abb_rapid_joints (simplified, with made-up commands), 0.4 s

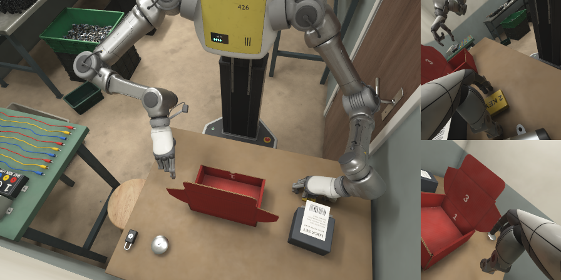R joints 47 51 -68 128 14 -67 71, 593 -90 1014, 23 9 -97, 90 37 25, 40, tips 12 12 134, 16 89 135, 7 47 80, -11 44 71. L joints 12 43 -2 99 83 -97 -72, 504 392 865, 0 -1 -100, 4 100 -1, 80, tips 11 -2 134, 26 -98 136, 7 -99 135, -11 -43 71. Torso joints 811. Base. Camera 925 203 1808, -49 -21 -84, -28 96 -7
T_ROB_R: MoveAbsJ [47.4,51.2,-67.7,128.1,14.1,-67.3,70.7], v10, fine, tool0;
T_ROB_R: g_MoveTo 40.5;
T_ROB_R: Set_thumb [12.2,11.6,133.7];
T_ROB_R: Set_index [16.5,89.3,135.5];
T_ROB_R: Set_middle [7.0,47.3,80.1];
T_ROB_R: Set_ring [-10.8,43.7,71.2];
T_ROB_L: MoveAbsJ [12.3,43.5,-2.4,99.2,82.8,-97.3,-72.2], v10, fine, tool0;
T_ROB_L: g_MoveTo 80.0;
T_ROB_L: Set_thumb [10.7,-2.3,134.0];
T_ROB_L: Set_index [25.6,-97.9,135.7];
T_ROB_L: Set_middle [6.5,-99.0,135.1];
T_ROB_L: Set_ring [-11.0,-43.2,71.1];
Set_torso [811.1];
Set_base [0.0,0.0,0.0];

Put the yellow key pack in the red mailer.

T_ROB_R: MoveAbsJ [47.4,51.2,-67.8,128.0,14.1,-67.3,70.7], v10, fine, tool0;
T_ROB_R: g_MoveTo 40.4;
T_ROB_R: Set_thumb [12.9,11.8,133.7];
T_ROB_R: Set_index [16.5,89.4,135.5];
T_ROB_R: Set_middle [6.7,47.3,79.8];
T_ROB_R: Set_ring [-10.8,43.7,71.4];
T_ROB_L: MoveAbsJ [12.2,43.5,-2.4,99.1,82.8,-97.0,-72.4], v10, fine, tool0;
T_ROB_L: g_MoveTo 68.2;
T_ROB_L: Set_thumb [12.0,-8.4,134.0];
T_ROB_L: Set_index [25.6,-92.9,135.7];
T_ROB_L: Set_middle [6.5,-91.4,135.1];
T_ROB_L: Set_ring [-11.0,-43.2,71.2];
Set_base [0.1,0.0,0.0];
